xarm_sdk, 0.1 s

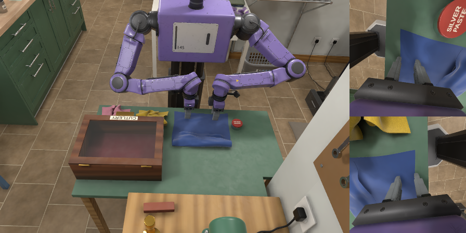R 281 -12 17, 0 0 -100, -100 0 0, 35. L 289 129 19, 0 0 -100, 100 -1 0, 35. Base. Camera 1150 -117 931, -68 3 -73, 0 100 4
right.set_servo_cartesian([281.1, -12.4, 17.3, 179.9, 0.0, -90.0])
right.set_gripper_position(317)
left.set_servo_cartesian([289.4, 128.7, 18.7, 180.0, 0.1, 89.6])
left.set_gripper_position(317)
base.move(0.0, 0.0, 0.0)

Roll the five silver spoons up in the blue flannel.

right.set_servo_cartesian([281.3, -12.5, 16.8, 179.9, 0.0, -90.1])
left.set_servo_cartesian([290.0, 128.7, 17.3, 179.9, 0.1, 89.6])
